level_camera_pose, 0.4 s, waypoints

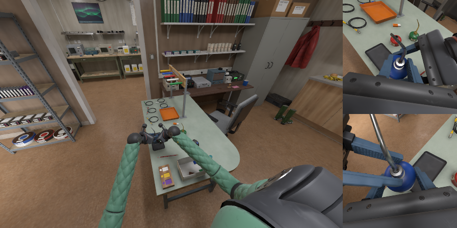R -126 707 611, -69 66 28, 38 0 92, 69. L -129 666 609, 46 57 68, 83 0 -55, 33. Camera 858, 0 60 80, 100 0 0
R468677403431566528538500592069 L468667402546557568583500445033

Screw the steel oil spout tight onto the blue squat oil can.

R469677403431566528538500593059 L468666402545557568583500445018
